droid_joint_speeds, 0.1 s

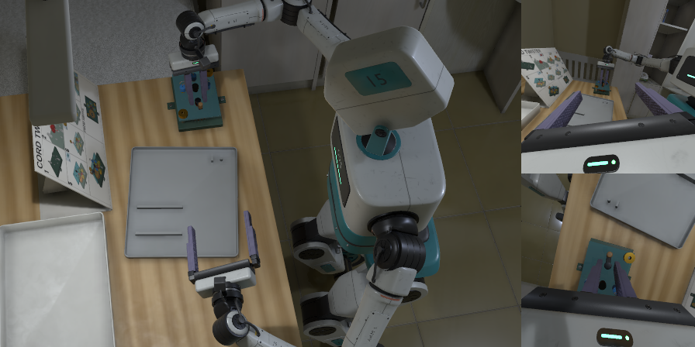R joints 72 66 -66 87 -85 95 -81, 465 -385 78, -4 21 -98, 98 21 0, 28. L joints 30 45 -14 105 -53 72 -37, 437 108 259, 2 -99 -10, -94 -6 33, 128. Torso joints 309. Base. Camera 491 847 1814, -9 -49 -87, -99 10 5

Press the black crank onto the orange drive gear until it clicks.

[0.12, -0.05, -0.10, 0.41, -0.48, 0.11, 0.37, 0.78, 0.00, 0.00, 0.00, 0.01, 0.00, 0.00, 0.00, 0.00, 0.000, 0.000, 0.000, 0.00]
